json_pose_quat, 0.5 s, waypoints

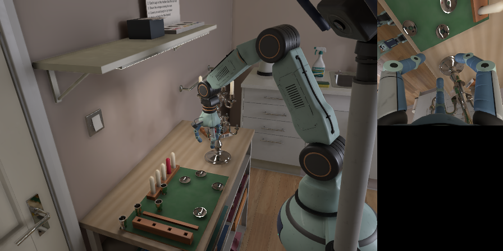R 431 -194 183, 2 -4 -100, 57 -82 5, 67, tips 0 -42 147, 36 21 146, -36 21 146. Base. Camera 82 816 775, 37 -82 -43, -92 -39 -4
{"arm": {"position": [0.431, -0.194, 0.183], "rotation": [0.024, 0.954, 0.298, 0.004], "gripper": 0.067, "thumb": [0.000, -0.042, 0.147], "index": [0.036, 0.021, 0.146], "middle": [-0.036, 0.021, 0.146]}, "base": [0.000, 0.000, 0.000]}

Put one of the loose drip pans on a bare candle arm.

{"arm": {"position": [0.460, -0.158, 0.054], "rotation": [-0.001, 0.955, 0.297, -0.002], "thumb": [0.000, -0.042, 0.146], "index": [0.037, 0.021, 0.146]}}
